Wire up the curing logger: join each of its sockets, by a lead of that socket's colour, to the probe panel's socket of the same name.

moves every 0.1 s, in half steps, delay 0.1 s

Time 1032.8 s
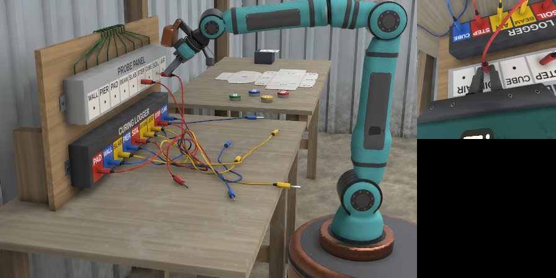C517 R461600750433572518475500403015

hold
R502498501500500500510
hold
hold
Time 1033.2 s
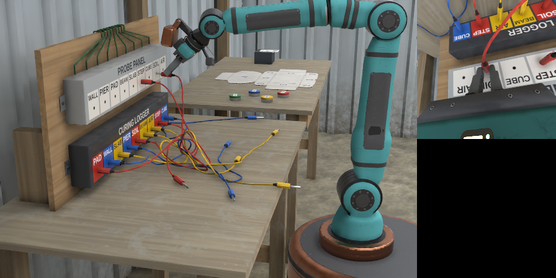C517 R461600750433572518475501403025

R502498500
R502500500
R504508499
R504514499
hold
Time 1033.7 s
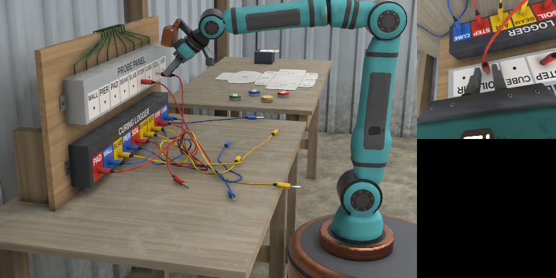C517 R461601750433573518475501403025

hold
hold
R502496500500500500475
hold
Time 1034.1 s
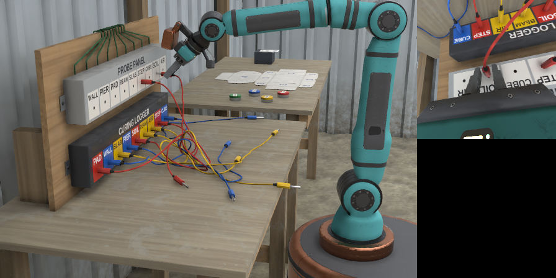C517 R461602750433573518475501403025

R502498500
hold
hold
R498498501
R494498502
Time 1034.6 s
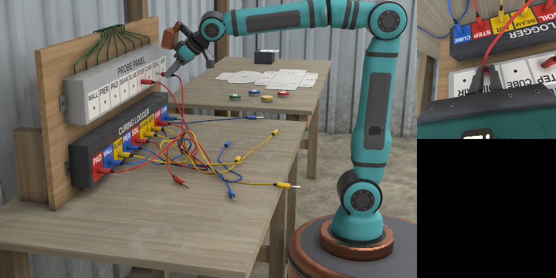C517 R461602750434573518475501403015

R488498503
R484498502
R480500503
R480502503
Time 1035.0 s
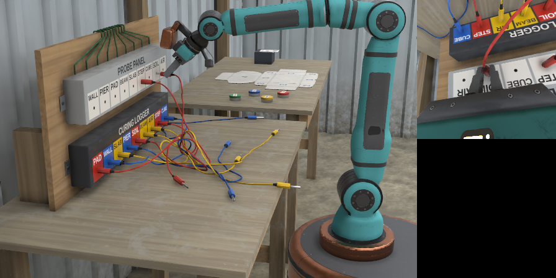C517 R460601750434573518474501403015

R480502503
R478504504
R474504505
R500500500500500500500
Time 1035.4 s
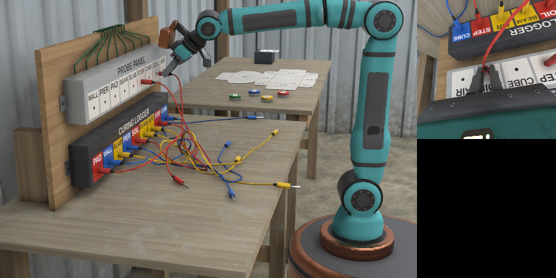C517 R458601751435574518474501403015

R501500498501500502500
hold
hold
hold
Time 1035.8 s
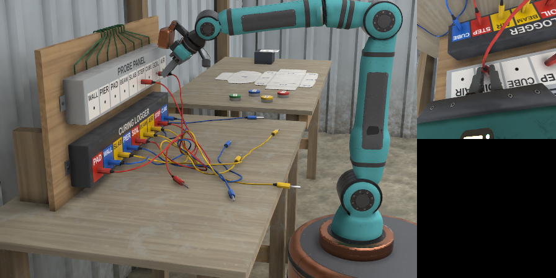C517 R458601751434573518474501403014

R504500499
R503502497499498502500
R505502497
R507502496
R509502496501498502500
hold
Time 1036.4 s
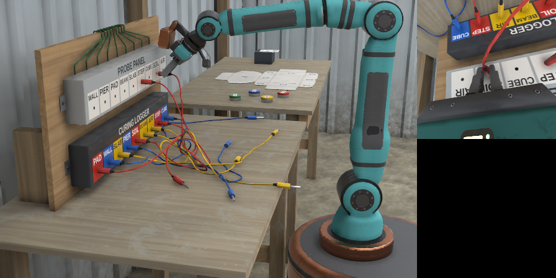C517 R458601751434573518474500403014

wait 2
R502500499500500500500
R494500502
R490500503
R486500504
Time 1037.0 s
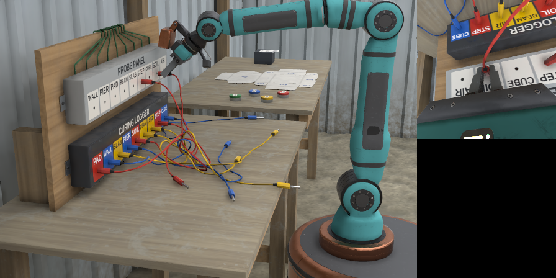C517 R458601751433572518475500403014

R483500505
R479500506
R479500506
R479500506
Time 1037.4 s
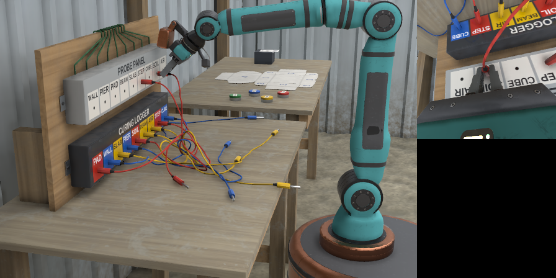C517 R457601751434573518474500403014

hold
hold
hold
hold
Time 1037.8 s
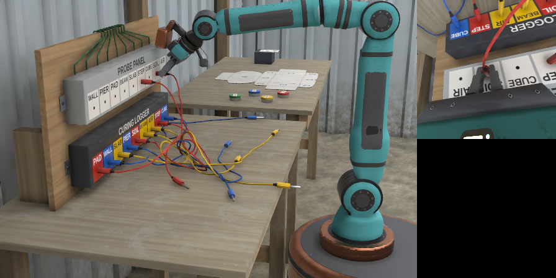C517 R456601751434573518474500403014

R494500502
R500500500
R502500499
hold
R502500499
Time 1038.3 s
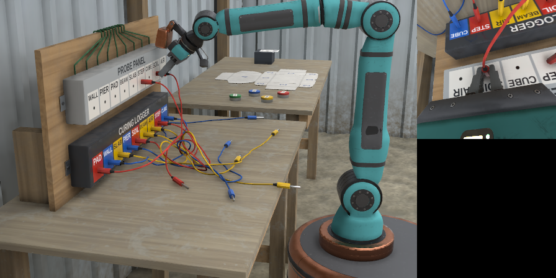C517 R456601751433573518474500403015

hold
hold
R502496499500500500500
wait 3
R504498499500500500540
R504498499500500500540
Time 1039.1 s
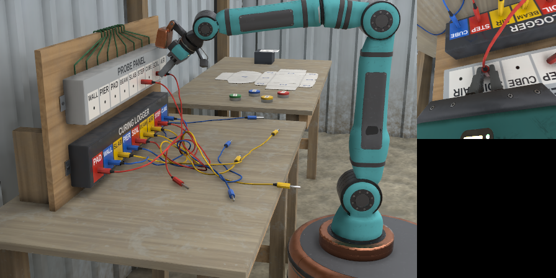C517 R456601751434573518474500403016

R504498499500500500540
R502496499500500500540
R502496499500500500534
hold
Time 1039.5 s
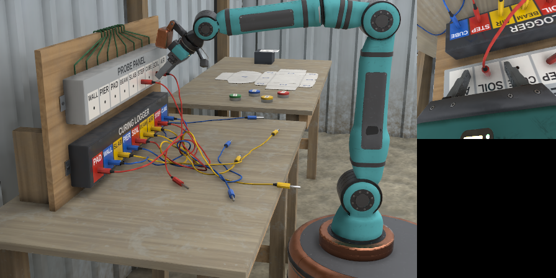C517 R456601751434573518474500403090

R502498499
hold
R506492498501500502500
R518478489
R534462470
R551450441499500498500
